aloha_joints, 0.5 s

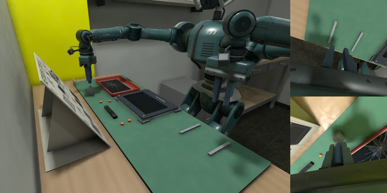R joints 96 18 -105 36 -76 87 -138, 643 -242 111, 0 0 -100, -43 -90 0, 17. L joints 120 77 -107 115 -79 98 -130, 374 361 182, 0 0 -100, 21 -98 0, 22. Torso joints 388. Base. Camera 793 647 392, -44 -80 -41, -88 48 2
[2.102, 1.346, -1.874, 2.011, -1.374, 1.719, -2.265, 0.20, 1.676, 0.321, -1.828, 0.627, -1.331, 1.518, -2.405, 0.16, 0.388, 0.000, 0.000, 0.000]

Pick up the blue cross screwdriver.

[2.102, 1.345, -1.874, 2.010, -1.374, 1.719, -2.265, 0.20, 1.726, 0.308, -1.816, 0.597, -1.325, 1.581, -2.420, 0.00, 0.388, 0.000, 0.000, 0.000]
